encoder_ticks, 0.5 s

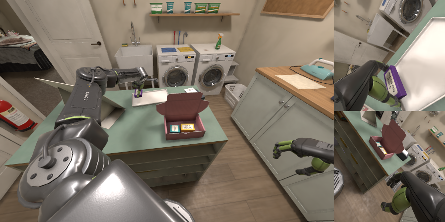R joints 54 49 -37 104 87 -85 -25, 466 -195 1017, -1 -1 -100, 38 93 -2, 49, tips 15 15 125, 24 79 125, 6 79 125, -10 40 66, -22 39 59. L joints 96 60 -121 57 63 -58 53, 522 655 930, -24 24 -94, -69 -73 0, 92, tips 14 6 125, 24 -101 126, 7 -100 125, -10 -42 58, -22 -41 53. Torso joints 445. Base. Head 37 44. Camera 89 51 1417, 57 43 -70, 60 -80 0
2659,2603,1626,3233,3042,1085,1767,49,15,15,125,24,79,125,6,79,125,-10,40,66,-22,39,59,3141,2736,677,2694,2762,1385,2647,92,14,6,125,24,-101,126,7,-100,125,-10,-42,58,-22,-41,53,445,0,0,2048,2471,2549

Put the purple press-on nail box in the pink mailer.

2658,2604,1627,3235,3042,1085,1767,50,15,15,125,24,78,125,6,79,125,-10,40,66,-21,39,59,3192,2784,680,2815,2719,1348,2654,77,15,-8,128,24,-94,127,6,-93,125,-10,-43,56,-22,-42,51,445,0,0,2048,2470,2549
